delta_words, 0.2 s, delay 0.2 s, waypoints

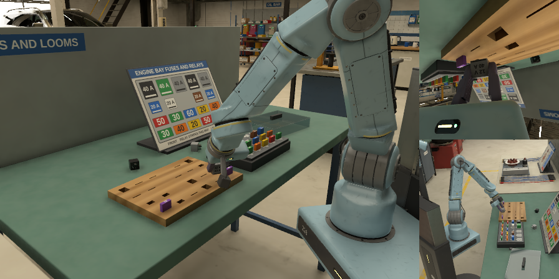R 8 362 823, -22 81 54, -93 0 -37, 27. Base. Camera 429, 0 33 95, 100 0 0

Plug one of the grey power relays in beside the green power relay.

R right 10 up 45 away 42 tipnear 11 ccw 4 tipright 5 close 9 B500501500
